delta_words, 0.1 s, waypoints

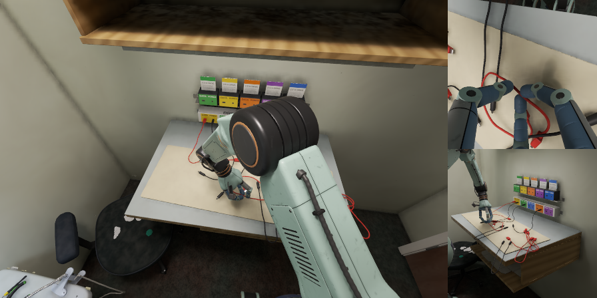R 73 690 338, 47 86 -18, -80 50 32, 10, tips 0 -23 147, 8 1 143, -7 1 143. Base. Head 8 50. Camera 1555, 0 77 64, 100 0 0

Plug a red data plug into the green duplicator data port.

R left 3 up 3 ccw 18 close 10t500500500i491499495m509498495 B500500500 E498501
